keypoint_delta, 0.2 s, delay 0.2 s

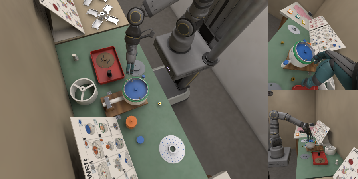R 21 629 379, -1 100 0, -21 0 -98, 59, tips 13 3 105, 20 75 106, 5 75 105. Base. Camera 804, 5 92 38, 100 -5 0

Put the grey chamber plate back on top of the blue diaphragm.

R530591581488500506515501494t500500500i500500500m501501500 B500500500
